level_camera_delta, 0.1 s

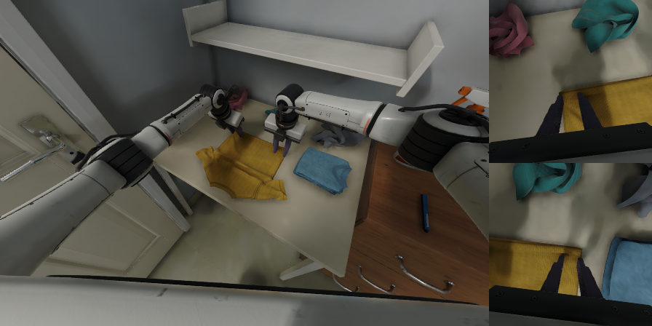R 148 493 454, 9 98 16, 85 0 -52, 30. L -34 490 569, 25 88 40, 85 0 -53, 34. Base. Head 3 52. Camera 1309, 0 78 62, 100 0 0

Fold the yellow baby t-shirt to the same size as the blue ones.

R501505501500500500492 L501504502500500500490 B500500500 E500500
